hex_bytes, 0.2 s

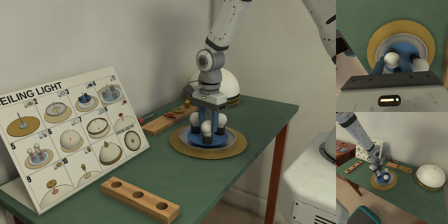R 129 419 931, 0 100 0, -66 0 75, 42. Base. Camera 497, 0 37 93, 100 1 0

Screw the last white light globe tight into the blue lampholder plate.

801802805806808D6AA5C800800800
